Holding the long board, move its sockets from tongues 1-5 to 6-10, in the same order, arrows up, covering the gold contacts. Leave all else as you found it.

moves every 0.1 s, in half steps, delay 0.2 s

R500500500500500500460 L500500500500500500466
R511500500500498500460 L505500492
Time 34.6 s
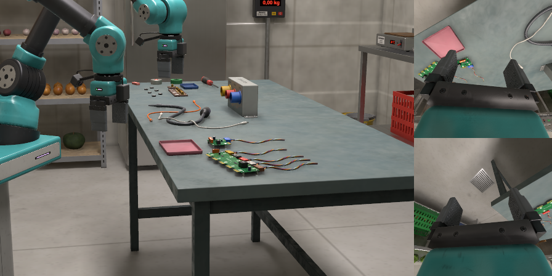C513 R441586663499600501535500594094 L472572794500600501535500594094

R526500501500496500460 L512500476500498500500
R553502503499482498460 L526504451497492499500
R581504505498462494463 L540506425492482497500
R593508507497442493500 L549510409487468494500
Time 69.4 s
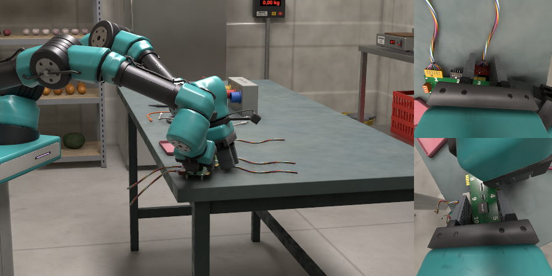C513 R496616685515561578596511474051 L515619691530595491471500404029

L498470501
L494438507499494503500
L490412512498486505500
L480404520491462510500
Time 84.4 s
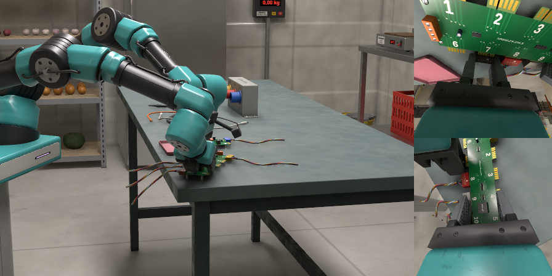C513 R497616685517561577595511470051 L491619711480598507469500405029

L516500498
hold
L508500499
L498500501499496498500
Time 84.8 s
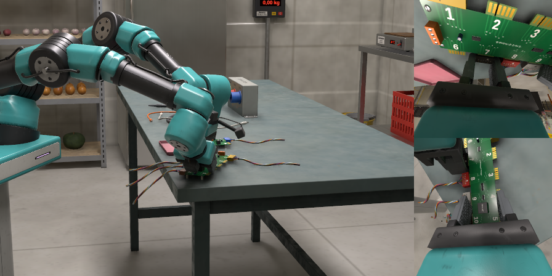C513 R498616685519561577594510469051 L493619710479598507466500406029

L485500501499492498500
L484500502499490498500
L485500501
L492500501500498500500
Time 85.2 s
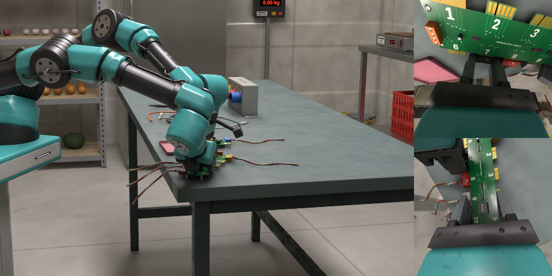C513 R497616685515561578596511473051 L491619710480598506470500405029

hold
hold
R501506502498500501510 L500500500500500500510
R500502500498500501509 L500500500500500500505
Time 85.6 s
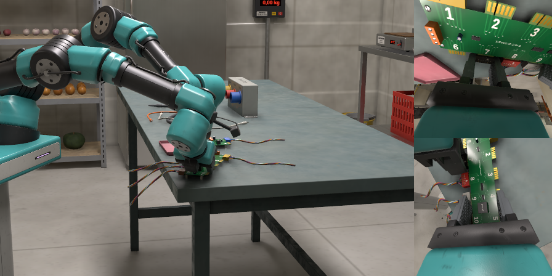C513 R496616685514561578596511474051 L489619711480598506472500404029

hold
R500500500 L499496498
R500490500 L499488498
R501478504 L502476499
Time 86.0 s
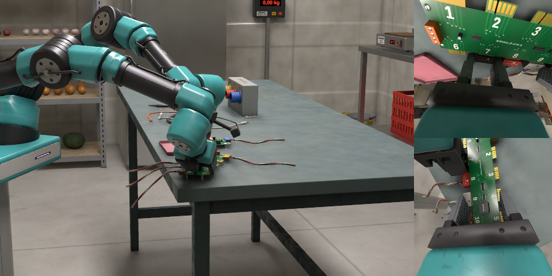C513 R496616685514561578596511474061 L489619711480598506472500404034

R505472519 L514462503499500498500
R510474537 L532456505497500493500
R511482545 L563464508493500477500
R510492543 L588476511489500461500
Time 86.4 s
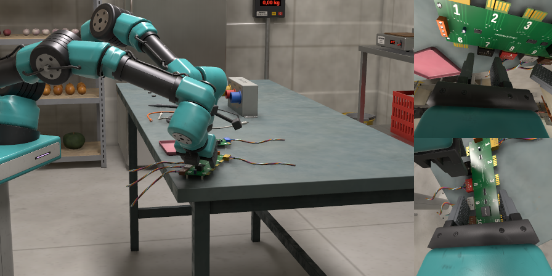C513 R497612688514561578596511474060 L492613711482598505472500404034

R508498531 L601490513489500453500
R505500518 L594506511487500456500
L567524507490502469500
L540530504495502482500
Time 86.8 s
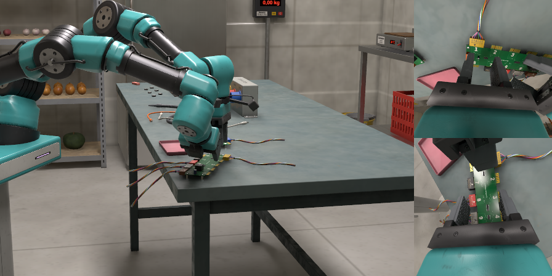C513 R499610696514562578596511474060 L510609713509600498472500404034

L517524500
L505512502
L500506500
hold
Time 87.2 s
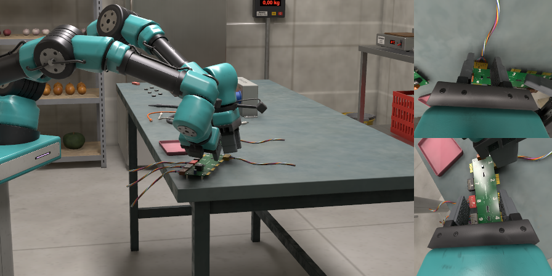C513 R499610696514562578596511474060 L518613713520598494471500404034

hold
hold
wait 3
R502508499502502499500 L500506500500498500500
R503518497 L500512500500496500500
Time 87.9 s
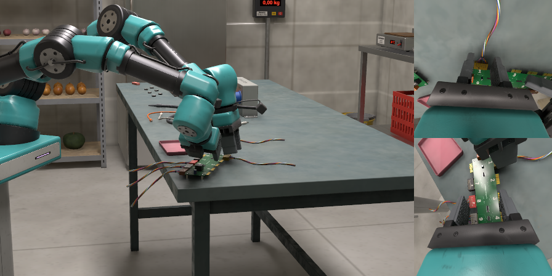C513 R499610696514561578596511474060 L518614713520598494471500404034

R503526497 L500520500500496500500
R502528499 L500522500
R500524500 L500518500
R500514500 L500510500
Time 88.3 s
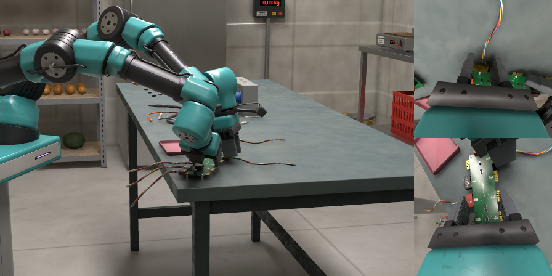C513 R500614696515561578596511473060 L518617713520598495473500404034

hold
hold
R500506500498500501478 L500500500500500500484
hold
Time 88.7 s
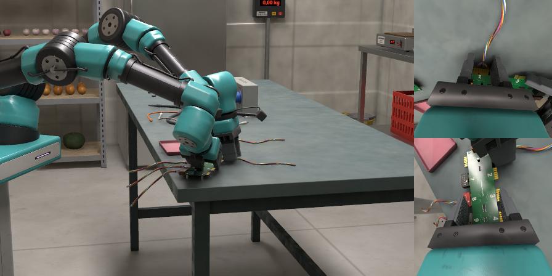C513 R500616695515561578596511473060 L518619713520598495473500404034

hold
R501506502
hold
hold
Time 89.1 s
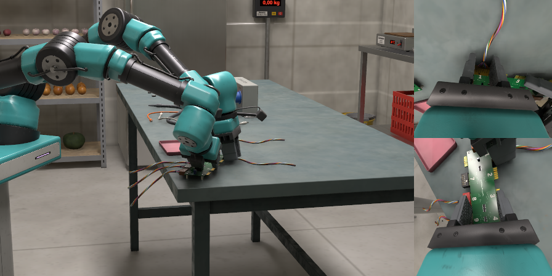C513 R500616695514561578596511474051 L518619714520598495473500404029

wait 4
R501508502 L504500499500502500500
R501510502 L509500496
R499510503500500500500 L515500494500504500500
L519500493
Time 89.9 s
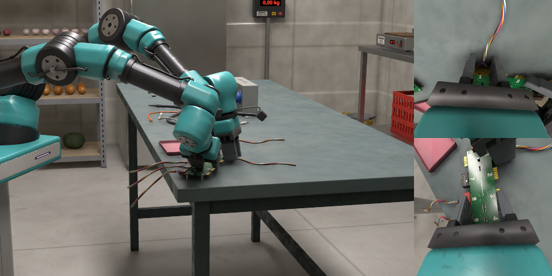C513 R500616695515561578596511473051 L518619713520598495472500404029

L521500492499504498500
L521500492499506498500
hold
L504500499
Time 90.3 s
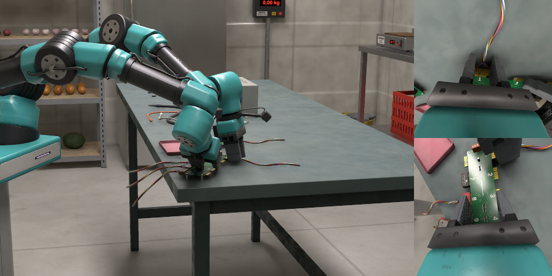C513 R500616695516561578595511472051 L521619712520598494469500405029

hold
hold
hold
hold
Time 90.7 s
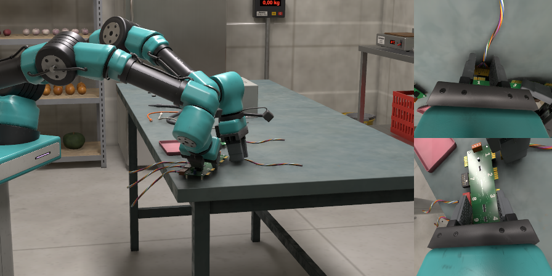C513 R500616695515561578596511473051 L522619711520598494468500405029

L500488500
L498470501500498500500
L493438503498494501500
L484412508497484503500
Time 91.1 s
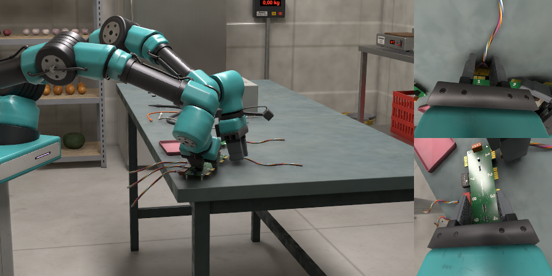C513 R500616695515561578596511473051 L522617711520598494468500405029

L469402514495460508500
L458412518492436514500
L450432519491420516500
L446448521489408517500
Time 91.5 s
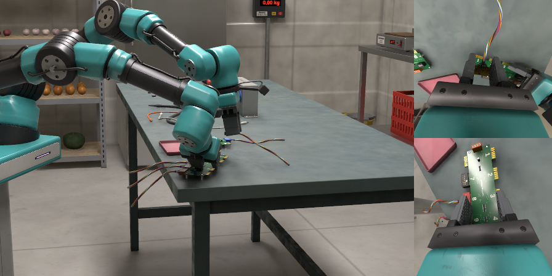C513 R500616695515561578596511473051 L517599714518598494490496401029

L443462519492400518500
L445470519494398517500
L446480516498398516500
L446486516500398517500
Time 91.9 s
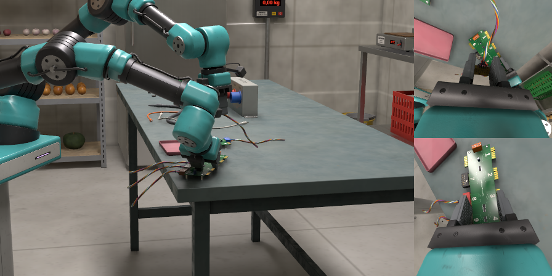C513 R500616695515561578596511473051 L505588718509600497558493419029

L447492514502396516500
L452498514504396516500
L456504513508400514500
L459506509509400514500
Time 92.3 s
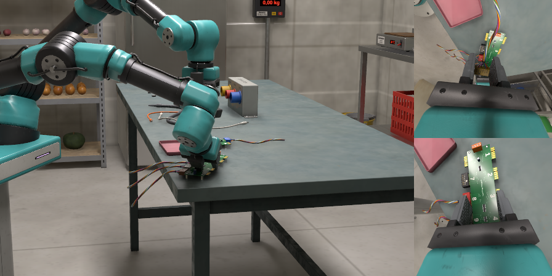C513 R500616695515561578596511473051 L494585722499600500598501482029

L460512509511400513500
L463518510515398511500
L468528506517398511500
L472540504519398510500
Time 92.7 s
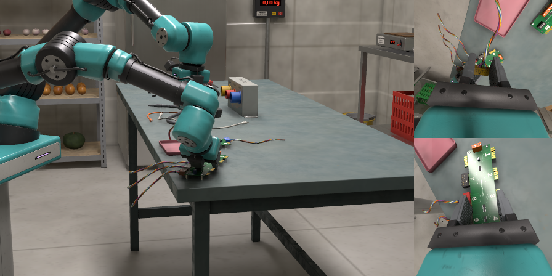C513 R500616695515561578596511473051 L485587724489599503583508555029

L487566499515422507500
L503592492510454505500
L521604488505478502500
L536598486502492499500
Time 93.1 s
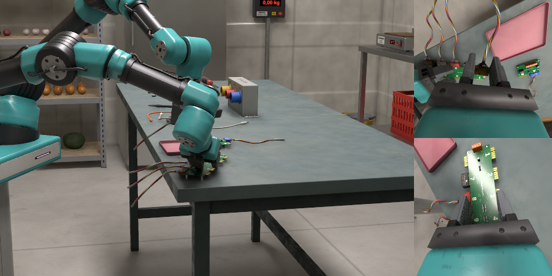C513 R500616695515561578596511473051 L481599725481598505533501594029

L536576488
L531550490
L521522494
L512508498
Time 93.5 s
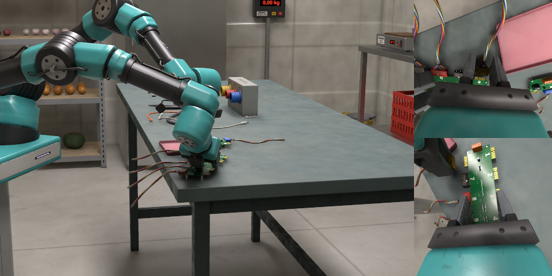C513 R500616695515561578596511473051 L487617722480598506527500596029

L506502498
hold
hold
hold
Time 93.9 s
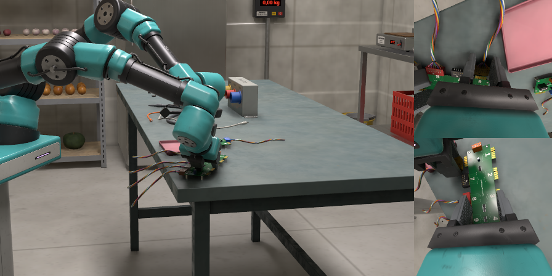C513 R500616695515561578596511473051 L490619721480598506527500596029

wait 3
L503500503
L504500505500502500500
L505500502
L508500499
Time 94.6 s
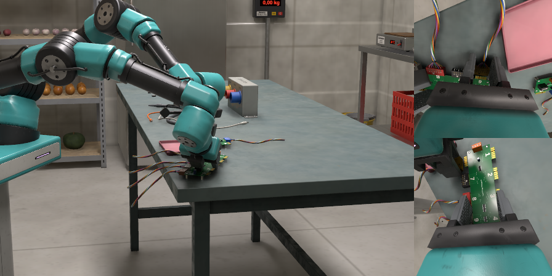C513 R500616695515561578596511473051 L490619721480598506527500596029

L508502499
L508502499
L510500498500502500500
L512500498
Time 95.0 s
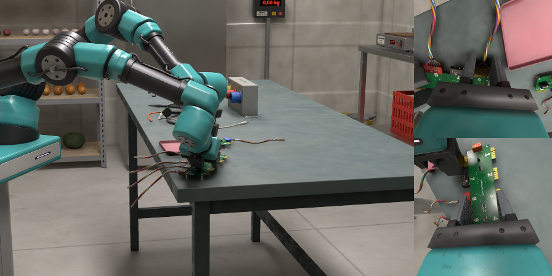C513 R500616695515561578596511473051 L491619722480598506528500596029

L515502499499502498500
L518502497499504498500
L520502497499506498500
L521502498499506498500
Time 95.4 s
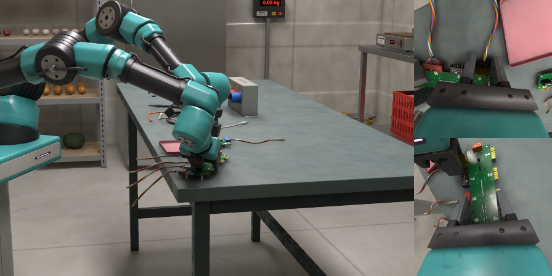C513 R500616695516561578595511471051 L493619721480598506529500596029

L518502497
L515500499499502498500
L513500499
L509502501499500498500
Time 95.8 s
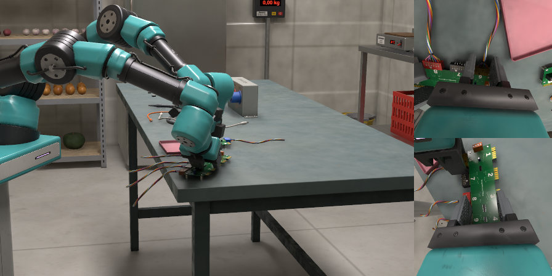C513 R501616695518561577595510469051 L496619721480598507533500594029

L496502501499496498500
L486500503499490498500
L484500502500490500500
L488500502500494500500
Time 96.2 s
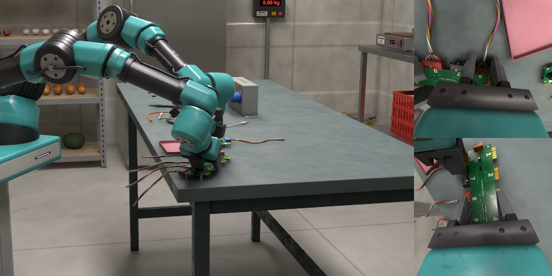C513 R501616695518561577595511470051 L496619721480598507532500595029

L492500501
hold
hold
hold
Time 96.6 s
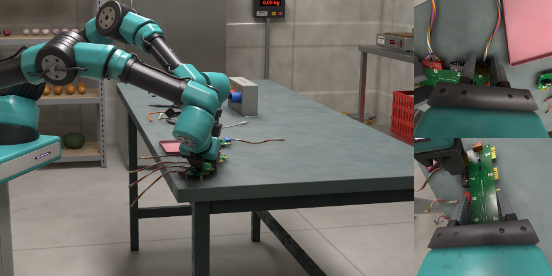C513 R500616695514561578596511473051 L493619721481598506528500596029

R501506502500500500510 L500500500500500500510
R500502500500500500509 L500500500500500500505
R500502500
R500500500 L500496500
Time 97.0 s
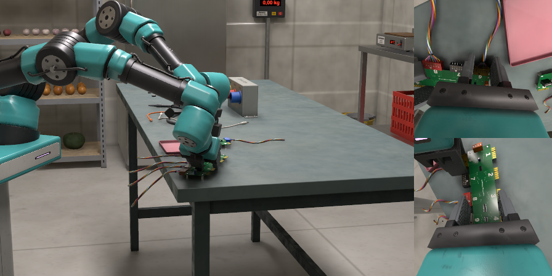C513 R500616695514561578596511474059 L493619721481598506527500596036

R500496500 L500488500
R498486501 L501476497500498500500
R492460501 L506458487498484501500
R481434501 L510446475496466501500
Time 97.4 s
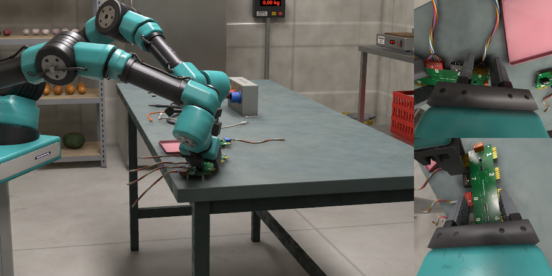C513 R499615695514561578596511473060 L493617721481598506527500596034

R457416495 L513452461491434505500
R435416486 L515472454488406509526
R424424475 L516488453489394515500
R423438472 L516494453488392524500
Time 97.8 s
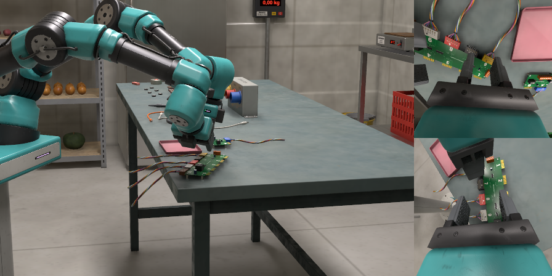C513 R495603695514561578596511473060 L495608716479598497500503600034

R439458476 L518500452489394532500
R462478485 L516506453488400537500
R484492491 L515518460491418533500
L513522467493440526500
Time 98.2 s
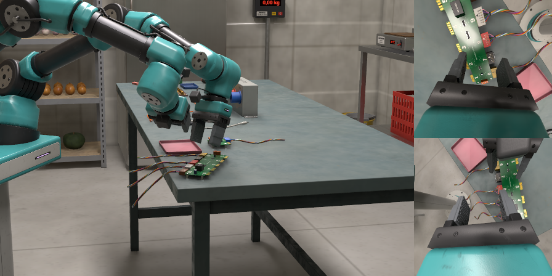C513 R479589690515561578596511473060 L499607704476592468422501562060

L507522480496468517500
L503512492498488505500
L502508499
R498500501
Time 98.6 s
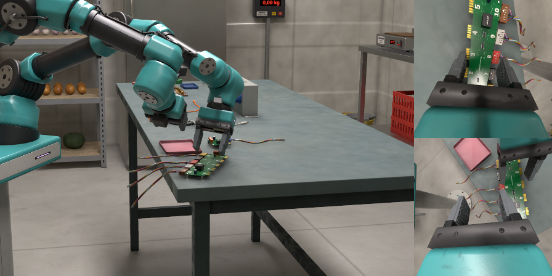C513 R477588689514561578596511473060 L500611698475586455405488529060

hold
R500500500
hold
hold
hold
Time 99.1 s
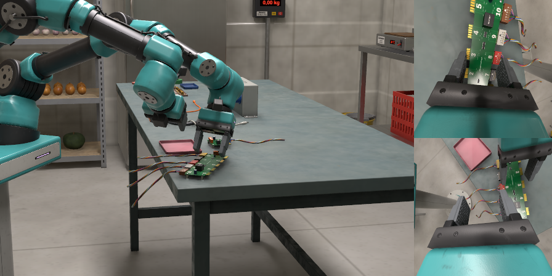C513 R477589689514561578596511473060 L501611698476586455405489529060

L498508501
L498516501500498500500
L498526501
L498530501
L500524500
L500512500
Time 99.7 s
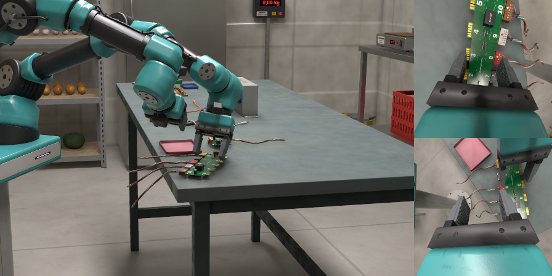C513 R477589689514561578596511473060 L500614698476586455405489528060

hold
hold
hold
L500506500501500502478
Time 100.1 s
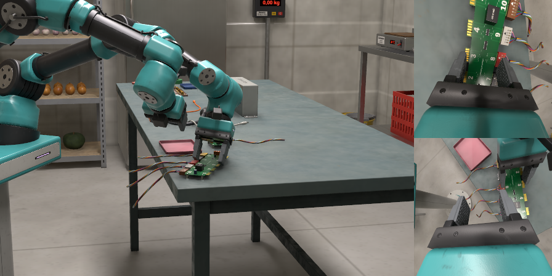C513 R477589689514561578596511473060 L500617698477586455405489528060

hold
hold
L497506499
hold
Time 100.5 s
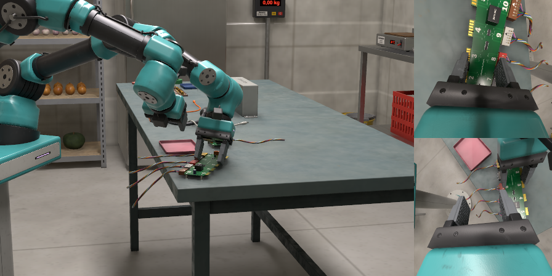C513 R477589689514561578596511473060 L500617698477586454405489528052

hold
hold
L505506502501496502500
L513504506501488502500
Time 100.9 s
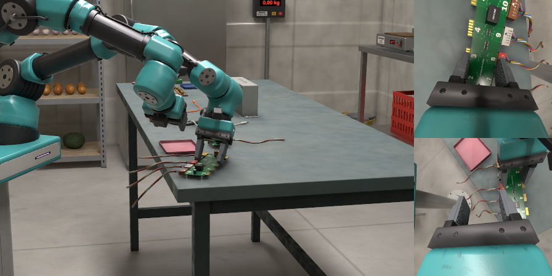C513 R477589689514561578596511473060 L500617698477586455405489528051

L527504513503476501500
L538504520503466501500
L541504523500464500500
L538504520498466501500
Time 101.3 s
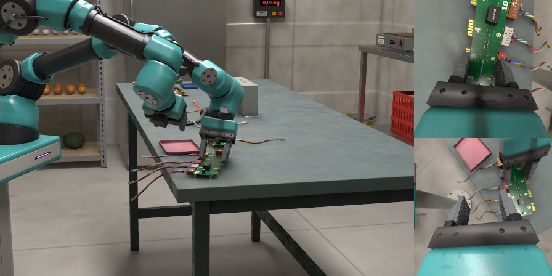C513 R477589689514561578596511473060 L505617700482586453402489516051

L527506513498476501500
L515506507500486500500
hold
L501506502
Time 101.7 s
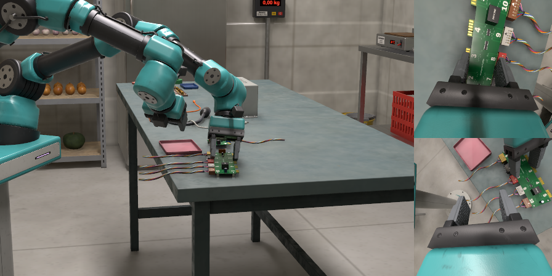C513 R477588689514561578596511473060 L511617703493586450401489495051

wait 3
L500504500501500502510
L500500500501500502509
hold
L499498498
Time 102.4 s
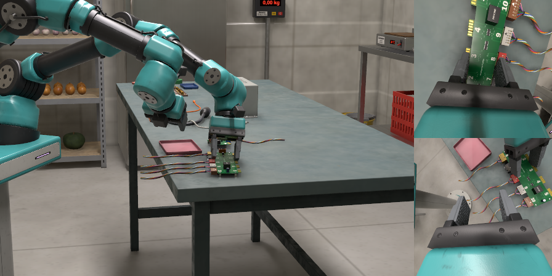C513 R477589689514561578596511473060 L512617704493586450401489494052

L499494498
L498484501
L488454509
L476426520
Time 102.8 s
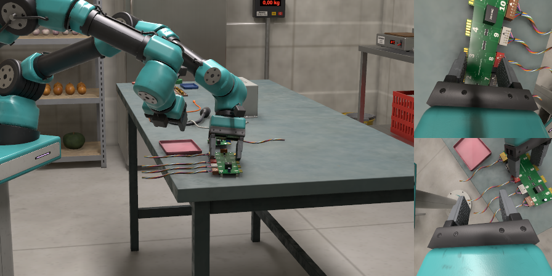C513 R477589689514561578596511473060 L512617704493586450401489494060

L457414540
L441416563
L433428577
L434442579
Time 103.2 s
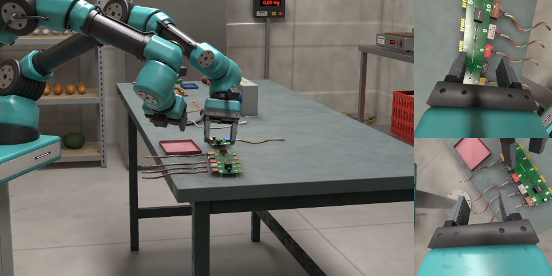C513 R477589689514561578596511473060 L507603708493586450401489494060

L450464560
L471480537
L487492518
hold
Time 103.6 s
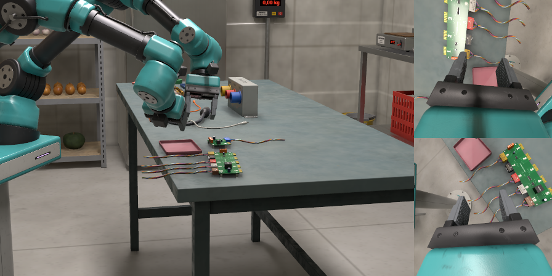C513 R477588689514561578596511474060 L494590724494586450401489494060

hold
hold
hold
hold
